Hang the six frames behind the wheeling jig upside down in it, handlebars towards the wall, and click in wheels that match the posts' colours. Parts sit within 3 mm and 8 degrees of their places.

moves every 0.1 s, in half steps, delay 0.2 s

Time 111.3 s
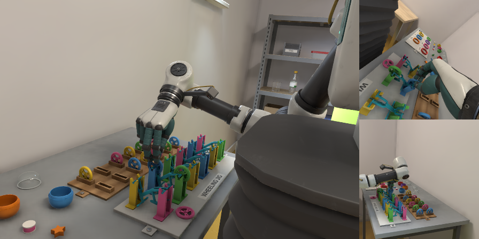C516 R493570403495599488458487410001t515540623i523557625m506557625r490543556l478542551e571546408

hold
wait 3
R500510498
R500520498t502515494i499492497m499492497
R501518496t501505498i500497499m500497499
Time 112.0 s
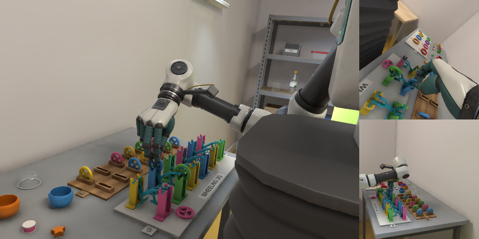C516 R493569403495599488458487410001t515540623i523557625m506557625r490543556l478542551e571546408

R500506498t500499500i500501500m500501500
Rt500497500i500503500m500503500
Rt500496500i500505500m500505500
hold
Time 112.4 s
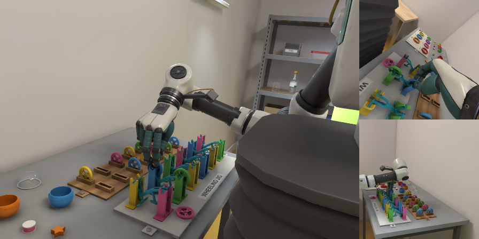C516 R493571403495599488458487410003t515539623i524558625m506557625r490543556l478542551e572547407

Rt500496500i500502500m500502500r500499501l500499501
Rr500499502
Rt500497500
Rl501500501
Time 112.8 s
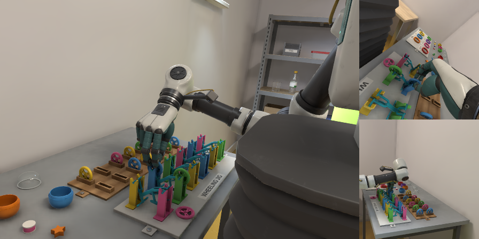C516 R493572403495599488458487410011t515535623i524562625m506562625r490543556l478542551e572547407

hold
hold
R498472508502500502500
R495452521503500503500t500501500
R487454550507502504500t500500501r500500502l500499502
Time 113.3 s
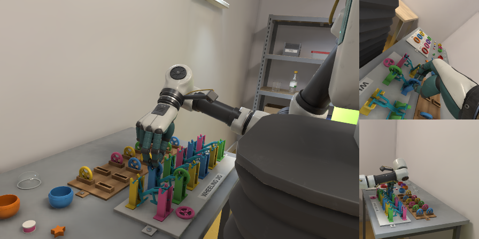C516 R493572403495599488458487410014t515533623i524562625m506562625r490542558l478541552e572547407

R482478574511504505500t500499501m500501500r500499505
R478500587513504505500t500498501i500501500r500500504l501497503
R478514591515504505500r500500503l501498503
R478526589515504505500r500500502l501498503
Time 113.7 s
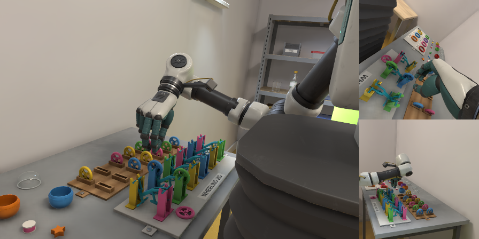C516 R491565412493599492458490410014t515533624i524562625m506562625r490541560l478541554e570543414

R481528584515504505500r500500502l500500502
R484526570513502505500r500500502l500500502
R489518551509502504500
R493510529505500503500r500499501
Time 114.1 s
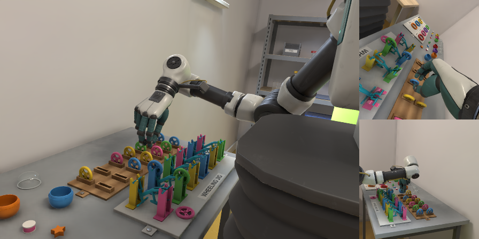C516 R487570430489599502456497410016t515531624i524563625m506563625r490541564l479538557e567537420

R497502514l500501501
Rr500499501
hold
hold
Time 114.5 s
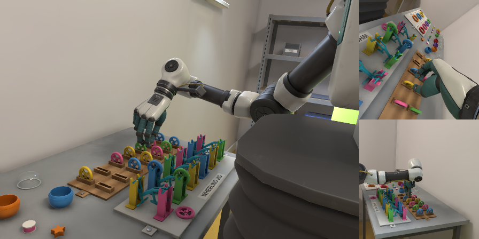C516 R485573438487599506455499411016t515531624i524563625m506563625r490541565l479538559e565535422

R500514498
R500530498502500500500t500505500i500496500m500496500
R498538498
R498534498t500505500i500495500m500495500
R500522498t500505500i500495500m500495500
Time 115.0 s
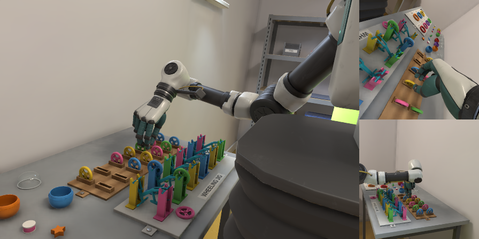C516 R485576439487599506455500411015t515532625i524562625m506562625r490540566l479539559e565536421

Rt500505500i500495500m500495500
Rt500503500i500495500m500495500
Rt501505498i499498499m500499499
Rt501513495i499496498m500496497r500500498l500500498
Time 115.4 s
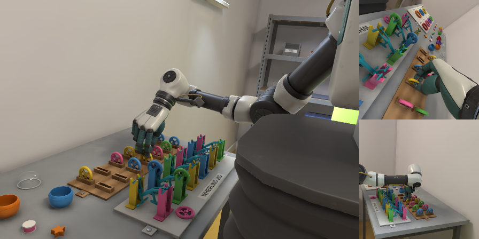C516 R484581439487599507455500411005t515537625i524557626m506557626r490540566l479539559e564537420

Rt502520492i498493497m499494496r500500497
Ri498492497m499492496l501500497
Ri498491496m499491496r500500497
Rr500500497l501501498
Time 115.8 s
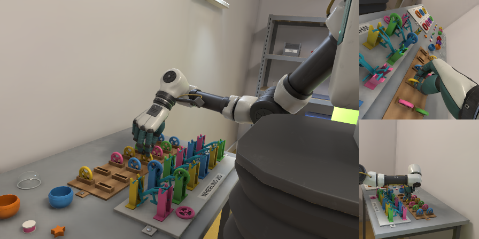C516 R485581439487599507455500411002t515539624i524556625m506556625r490540564l479539558e564537420

Rl500500498
Rr500500497l500500498
R501480496
R501448496r500500497l500501498
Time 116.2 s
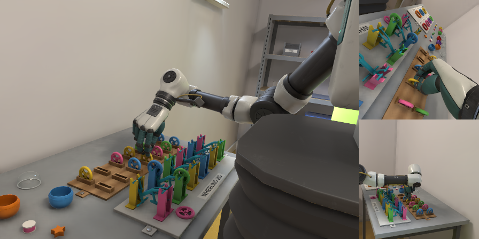C516 R485581439487599507455500411002t515539624i523556625m506556625r490540561l479540555e564537420

R505416495
R513398489500500498500
R530406474498500498500r499501499l500501498
R554430453495500495500
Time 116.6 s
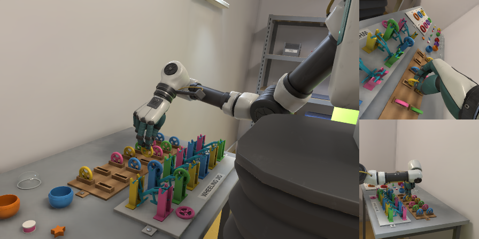C516 R485573438487599507455500411002t515539624i523556625m506556625r491540558l479540553e565535422

R578462435492500492500
R585484429490500492500r500501499
R588496425490500492500
R590500426490500492500
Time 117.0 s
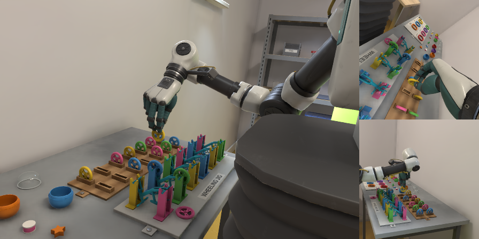C516 R494559431490599505455499411002t515539624i523556625m506556625r490541557l478541551e574535425

R583500430492500492500r500502499l500501500
R566498443491500494500
R544498461
R523498479
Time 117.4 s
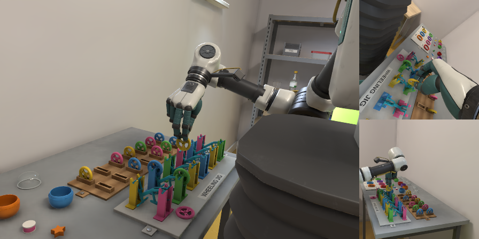C516 R511559417495600499455496411002t515539624i523556625m506556625r490542556l478541551e592535425

R508498492
R503498497498500498500
R500498498
hold
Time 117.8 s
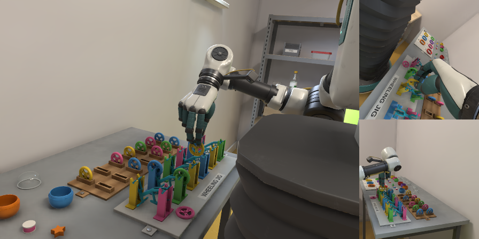C516 R517559411496600496455495411002t515539624i523556625m506556625r490543556l478542551e599533425

hold
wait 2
R496498499
hold
hold
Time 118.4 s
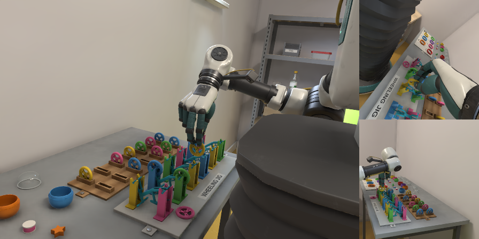C516 R518559411497600495455495411002t515539624i523556625m506556625r490543556l478542551e599533425

hold
R500518500498498502500t502519492i498490496m500490495
R500536502t502521491
R500542502i498489496
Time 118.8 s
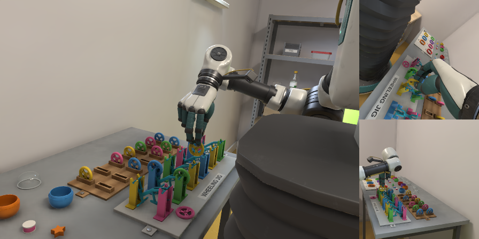C516 R517559412497600495455495411002t515539624i523556625m506556625r490543556l478542551e598533425

R498532500m499489495
R498530498
R498532498
R500530500
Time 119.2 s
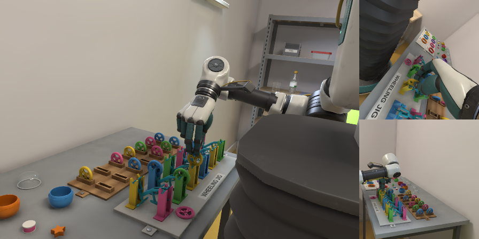C516 R517567412496600494456493411001t515539624i524556625m507556625r490543556l478542551e599536422

R500524500
R500520498
R500524498
R500524500t503522491m499490495
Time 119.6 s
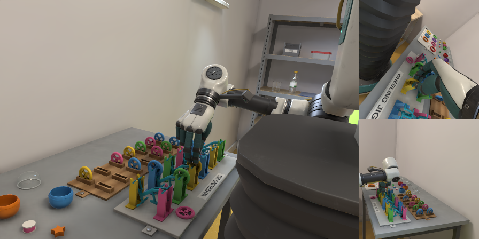C516 R517572412496600494456493411001t515539624i524556625m507556625r490543556l478542551e599537420

hold
R500510500
R500498500
R500486500
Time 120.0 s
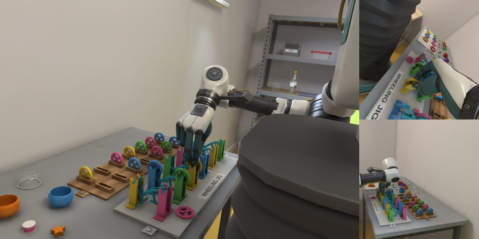C516 R517572412496600494456493411001t514539624i524555625m507556624r490543556l478542551e599538419

R500476500
R498476498
hold
hold
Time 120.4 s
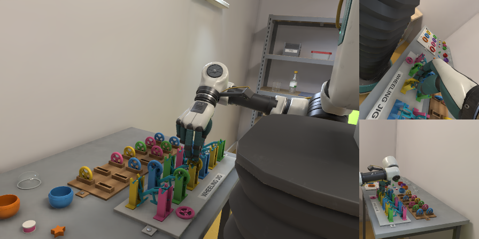C516 R517569412496600494456493411001t515539624i524556625m507556625r490543556l478542551e599537420

hold
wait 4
R500484498
R500472498
R500466498
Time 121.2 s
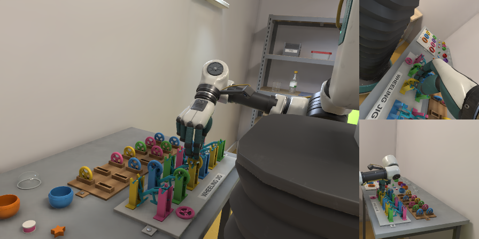C516 R517569412496600494456493411001t515539624i524556625m507556625r490543556l478542551e599536421

R498472498
R498480498
hold
hold
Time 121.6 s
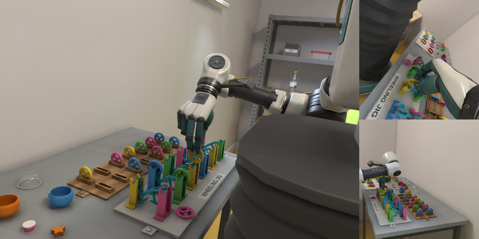C516 R517564412497600494456493411001t515539624i524556625m507556625r490543556l478542551e599535423

hold
hold
R498510500498498500500
R498524500498494500500t502523490m498489494
R498534500
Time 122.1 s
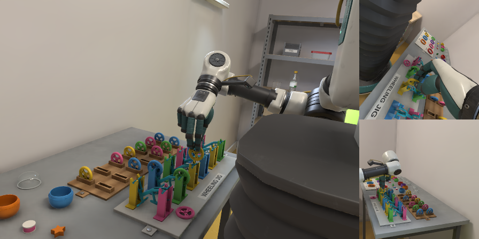C516 R517563412496600494456493411001t515539624i524556625m507556625r490543556l478542551e599534423

R498536498
R500532498
R500528498
R500524498
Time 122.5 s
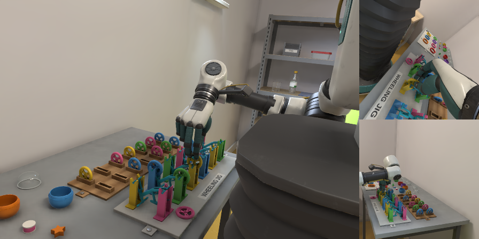C516 R517570412497600493458492410001t515539624i524556625m506556625r490543556l478542551e598537421

R500524498
R500524500
R500520500
R498510500
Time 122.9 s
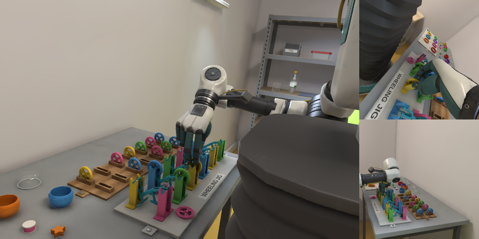C516 R517572412496600493458492409001t514540624i524556625m506556624r490543556l478542551e598538419

R498498500
R498484500
R500476500
R500476498
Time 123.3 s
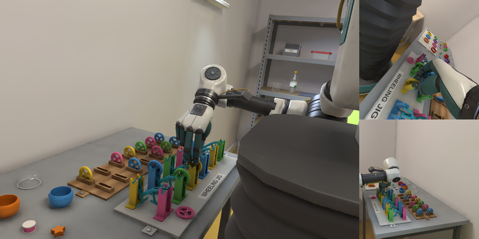C516 R517572412497600493458492410001t514540624i524556625m506556624r490543556l478542551e598538419

hold
hold
hold
hold
